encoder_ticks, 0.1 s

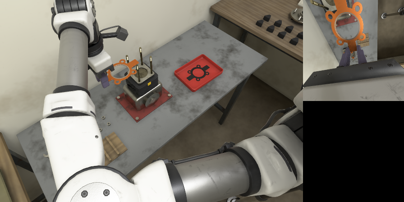R joints -74 99 81 104 80 96 59, 695 177 1008, 1 1 -100, -100 0 -1, 21. Torso joints 646. Base. Camera 305 287 1458, 45 -32 -84, -63 -77 -4
1205,3172,2974,3235,2955,3140,2716,21,646,0,0,2048

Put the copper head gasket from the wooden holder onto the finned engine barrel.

1283,3179,2983,3225,2951,3130,2649,0,646,0,0,2048
